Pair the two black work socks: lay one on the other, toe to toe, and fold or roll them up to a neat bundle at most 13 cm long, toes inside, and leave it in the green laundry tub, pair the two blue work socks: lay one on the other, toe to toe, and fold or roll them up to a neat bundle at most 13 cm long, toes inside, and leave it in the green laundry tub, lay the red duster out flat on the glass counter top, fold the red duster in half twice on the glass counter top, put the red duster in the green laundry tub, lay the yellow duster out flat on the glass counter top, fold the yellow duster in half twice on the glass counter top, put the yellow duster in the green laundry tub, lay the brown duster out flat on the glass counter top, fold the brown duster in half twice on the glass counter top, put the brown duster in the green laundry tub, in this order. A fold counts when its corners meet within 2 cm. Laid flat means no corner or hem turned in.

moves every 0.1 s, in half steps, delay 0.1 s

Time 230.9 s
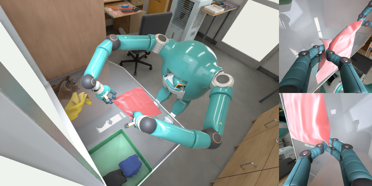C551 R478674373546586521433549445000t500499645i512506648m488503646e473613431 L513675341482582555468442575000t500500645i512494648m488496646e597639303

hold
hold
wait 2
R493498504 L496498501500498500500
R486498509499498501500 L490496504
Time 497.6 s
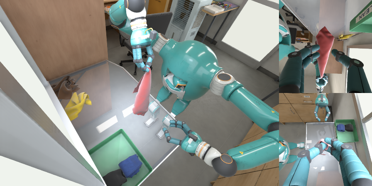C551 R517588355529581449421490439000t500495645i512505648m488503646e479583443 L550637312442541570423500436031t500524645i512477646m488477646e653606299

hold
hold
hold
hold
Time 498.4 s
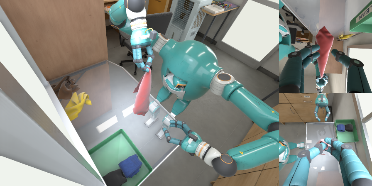C551 R517588355529581449421490439000t500495645i512505648m488503646e479583443 L550637312442541570423500436031t500524645i512477646m488477646e653606299

hold
hold
hold
hold
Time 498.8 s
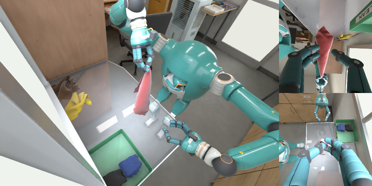C551 R517588355529581449421490439000t500495645i512505648m488503646e479583443 L550637312442541570423500436031t500524645i512477646m488477646e653606299

hold
hold
hold
hold
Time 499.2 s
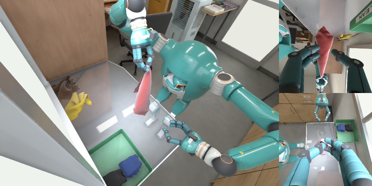C551 R517588355529581449421490439000t500495645i512505648m488503646e479583443 L550637312442541570423500436031t500524645i512477646m488477646e653606299

hold
hold
hold
hold
hold
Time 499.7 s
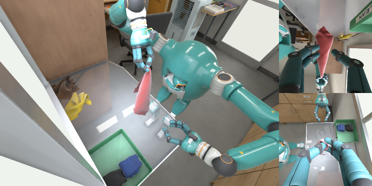C551 R517588355529581449421490439000t500495645i512505648m488503646e479583443 L550637312442541570423500436031t500524645i512477646m488477646e653606299

hold
hold
hold
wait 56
R500502500500494503500
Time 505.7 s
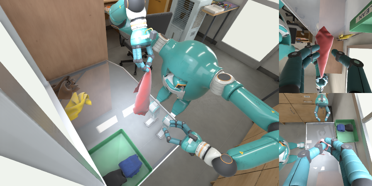C551 R517588355529581449421490439000t500495645i512505648m488502646e479583443 L550637312442541570423500436031t500524645i512477646m488477646e653606299

R501502501500488506500
R501502501501484507500
R501502501503482508500
R501504501503480508500
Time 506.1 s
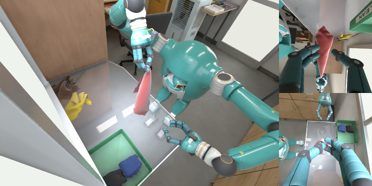C551 R517589356530583452428487432000t500495645i512505648m488502646e480583441 L550637312442541570423500436031t500524645i512477646m488477646e653606299

R501504501501478510500
R501504501503476511500
R500504503503476511500
R503504503501476513500e507494487
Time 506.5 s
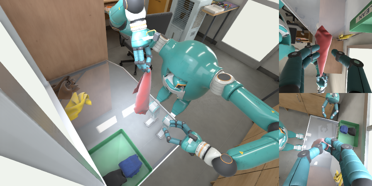C551 R518590357531586460443483419000t500495645i512505648m488502646e481583437 L550637312442541570423500436031t500524645i512477646m488477646e653606299

R503504503501474513500
R501502504503472511500
R501504501503470511500
R501506501501470513500
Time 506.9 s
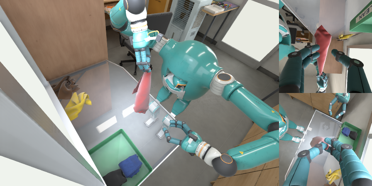C551 R518590357531589467460480410000t500495645i512505648m488502646e482583434 L550637312442541570423500436031t500524645i512477646m488477646e653606299

R503506503501470513500
R501504504501468513500
R501504504503468514500
R503504503503468514500e513492484
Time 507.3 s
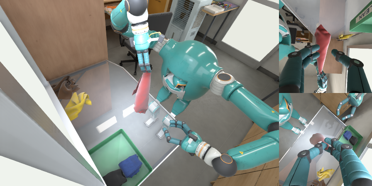C551 R518592358529592474484478404000t500495645i512505648m488502646e484583430 L550637312442541570423500436031t500524645i512477646m488477646e653606299

R504504504501466513500e513486490
R504506504501466513500e513482496
R503506503501466513500e514480497
R503504503501466513500e516480496
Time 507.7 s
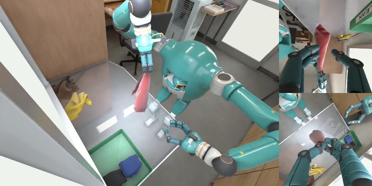C551 R519593359525595482511479403000t500496645i512505648m488502646e486580428 L550637312442541570423500436031t500524645i512477646m488477646e653606299

R503504503501466513500
R501506504501466510500e511488494
R501506504501466510500e513482499
R503504506500468511500
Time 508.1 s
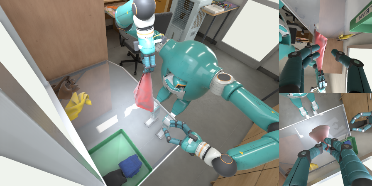C551 R519594360520597489537482409000t500496645i512505648m488502646e489577427 L550637312442541570423500436031t500524645i512477646m488477646e654606299

R504504504501468513500
R503506503503468511500e510492493
R501506501501468510500e513484499
R503504503501470510500
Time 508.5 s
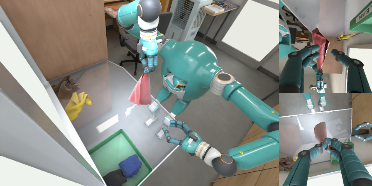C551 R520595361514599494559487420000t500496645i512505648m488502646e491575425 L550637312442541570423500436031t500524645i512477646m488477646e654606299

R504504504501472507500
R503504503501472504500
R500506503499472501500e500496506
R501504504497474500500e501488513
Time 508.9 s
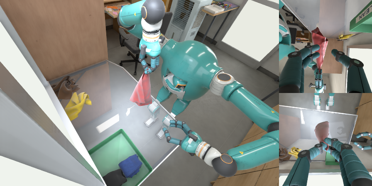C551 R520596362510599497575491435000t500496645i512505648m488502646e493574424 L550637312442541570423500436031t500524645i512477646m488477646e654606299

R501502504497476500500
R501504504500478500500
R500504503500480500500
R501502501500482500500
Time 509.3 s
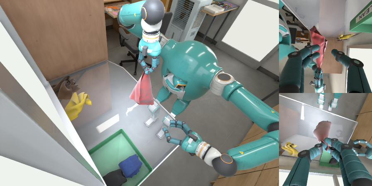C551 R520597363510599498587490451000t500496645i512505648m488502646e492574426 L550637312442541570423500436031t500524645i512477646m488477646e654606299

R501502501500484500500
hold
hold
hold
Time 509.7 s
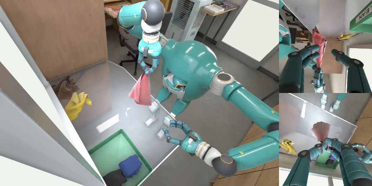C551 R521597363510599498590490457000t500496645i512505648m488502646e492574425 L550637312442541570423500436031t500524645i512477646m488477646e654606299

hold
hold
hold
hold
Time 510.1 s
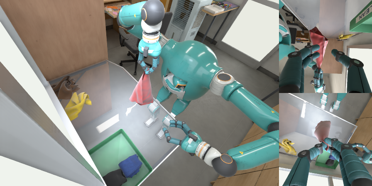C551 R521597363510599498590490457000t500496645i512505648m488502646e492574425 L550637312442541570423500436031t500524645i512477646m488477646e653606299

hold
hold
R500500500500498500500
hold
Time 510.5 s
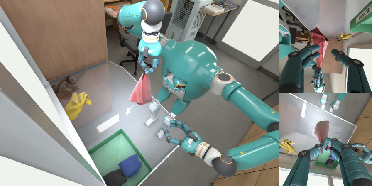C551 R521597363510599498590490457000t500496645i512505648m488502646e492574425 L550637312442541570423500436031t500524645i512477646m488477646e653606299

hold
hold
hold
hold
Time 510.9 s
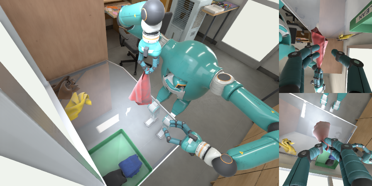C551 R521597363510599499590490458000t500496645i512505648m488502646e492575425 L550637312442541570423500436031t500524645i512477646m488477646e653606299

hold
hold
hold
hold
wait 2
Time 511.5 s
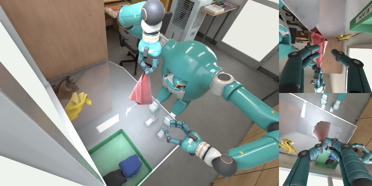C551 R521597363510599499590490458000t500496645i512505648m488502646e492575425 L550637312442541570423500436031t500524645i512477646m488477646e654606299

hold
L499500501
L489502511500504500500
L475506523501508501500
L462508533501510501500
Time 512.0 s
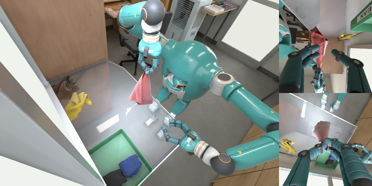C551 R521597363510599499590490458000t500496645i512505648m488502646e492575425 L549637314443540572422500438031t500524645i512477646m488477646e652606299

L456510541501512501500e452504489
L453510544503514503500e443506489
L455510543503514503500
L461510537501512501500
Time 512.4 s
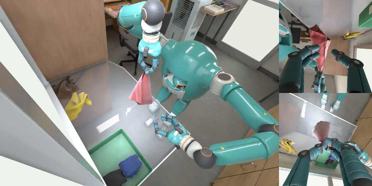C551 R520598363510599499590490458000t500496645i512505648m488502646e492575425 L538640324451538578415500447031t500524645i512477646m488477646e639609296

L469506528501508501500
L483504517
L494502506500502500500
hold
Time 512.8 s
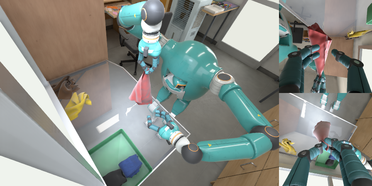C551 R521597363510599498590490458000t500496645i512505648m488502646e492575425 L534641328454537580413500450031t500524645i512477646m488477646e634610295

hold
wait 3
L500500503500498500500
L499500516501486501500t500498500i500501500m500501500
L496502530504472504500t500491498i500506499m500506499
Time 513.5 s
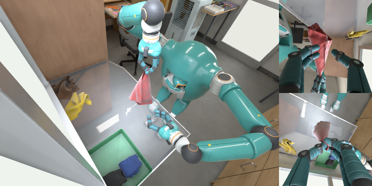C551 R520597363510599499590490458000t500496645i512505648m488502646e492575425 L534641328453537580414500449031t500524645i512477646m488477646e636610295

L494504537506466506500t500498500i500501500m500501500
L494504537504466504500t500491497i500507498m500507498
L493504538504468504500t500502501i500500501m500500501
L493506538504468504500t500497500i500502500m500502500
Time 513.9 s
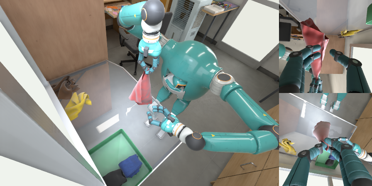C551 R521597363510599499590490458000t500496645i512505648m488502646e492575425 L532641336433533567429499430018t500517644i512482645m488482645e645609296

L494504537504466504500t500504502i500498501m500498501
L494504537504466504500
L493504535506466506500
L489504531504468504500
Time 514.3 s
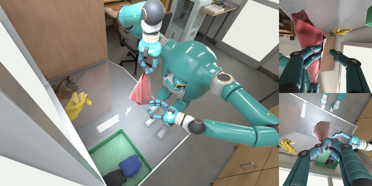C551 R521597363510599499590490458000t500496645i512505648m488502646e492575425 L530642343420529552446500416022t500520645i512481646m488481646e649608297

L486506523503480503500
L482504518
L479506513
L479506510
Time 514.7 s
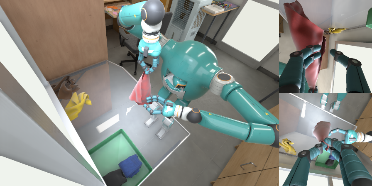C551 R521597363510599499590490458000t500496645i512505648m488502646e492575425 L527643348412526540459500409023t500521645i512480646m488481646e645608297

L487504507
hold
L500500500
hold
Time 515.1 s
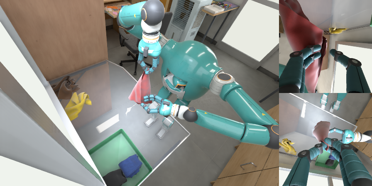C551 R521597363510599499590490458000t500496645i512505648m488502646e492575425 L524644350412526540459500409023t500521645i512480646m488481646e641608296

hold
hold
hold
hold
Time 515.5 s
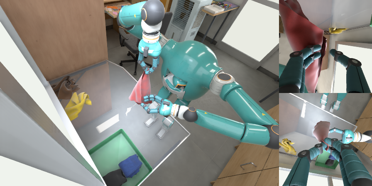C551 R521597363510599499590490458000t500496645i512505648m488502646e492575425 L524644350412526540459500409023t500521645i512480646m488481646e641608296

hold
hold
hold
L493502501t500499500
